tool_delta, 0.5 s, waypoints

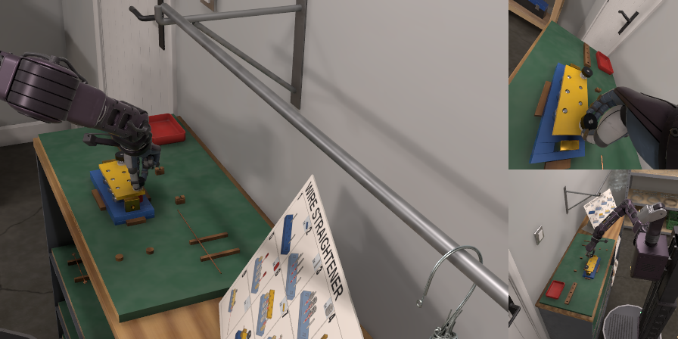R -218 753 1335, 0 100 -1, 10 1 99, 22, tips 12 22 104, 20 57 105, 5 56 105, -9 35 47, -18 34 43. Base. Camera 841, 1 47 88, 100 -3 0

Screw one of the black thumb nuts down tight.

R501501501500501580485t504514496i498492498m501495498r500501499l500501500 B500500500
